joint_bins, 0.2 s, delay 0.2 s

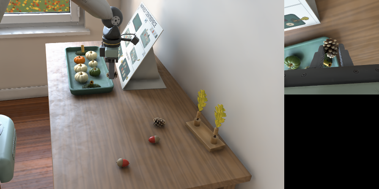R joints 43 31 -30 102 19 52 21, 245 -467 95, 0 0 -100, -98 21 0, 31. Torso joints 390. Camera -767 -252 635, 81 -28 -52, -29 -96 6

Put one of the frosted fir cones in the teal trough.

115 133 132 119 127 132 142 57 128
